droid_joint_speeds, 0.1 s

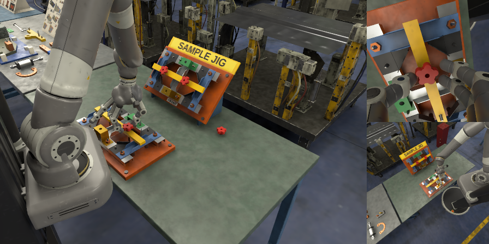R joints -18 25 33 127 -24 43 -132, 301 306 118, -14 0 -99, -99 0 14, 38, tips 0 -32 176, 30 29 178, 0 30 178, -30 124 157. Torso joints 838. Base. Camera 105 -615 812, 35 72 -60, 90 -43 1

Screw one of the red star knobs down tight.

[-0.01, -0.01, 0.00, 0.01, 0.00, 0.00, 0.01, 0.80, 0.000, 0.014, 0.000, 0.000, -0.015, 0.000, 0.000, -0.012, 0.000, 0.000, 0.000, 0.000, 0.000, 0.000, 0.000, 0.00]
